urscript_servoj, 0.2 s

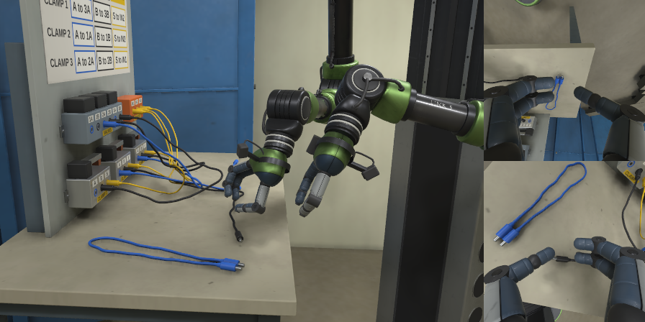R joints -27 -20 116 1 -64 109, 424 -136 95, 47 -42 -77, -16 -90 40, 26, tips 0 -22 130, 12 21 130, -12 21 131. L joints -39 -18 122 -39 -81 -87, 392 48 133, 28 -27 -92, 68 73 0, 26, tips 0 22 130, 12 -21 130, -12 -21 130. Torso joints 770. Base. Camera 871 589 405, -53 -81 -25, -84 54 1
servoj([-0.4736, -0.3435, 2.0238, 0.0195, -1.1188, 1.9063]) # right
rq_move(203) # right
set_thumb([0.000, -0.022, 0.130]) # right
set_index([0.012, 0.021, 0.130]) # right
set_middle([-0.012, 0.021, 0.131]) # right
servoj([-0.6869, -0.3228, 2.1354, -0.6788, -1.4097, -1.5170]) # left
rq_move(203) # left
set_thumb([0.000, 0.022, 0.130]) # left
set_index([0.012, -0.021, 0.130]) # left
set_middle([-0.012, -0.021, 0.130]) # left
set_torso([0.770])
set_base([0.000, 0.000, 0.0000])

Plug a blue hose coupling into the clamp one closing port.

servoj([-0.4573, -0.3190, 2.0122, 0.0488, -1.1314, 1.9533]) # right
rq_move(204) # right
set_middle([-0.012, 0.021, 0.130]) # right
set_base([0.000, 0.000, 0.0002])
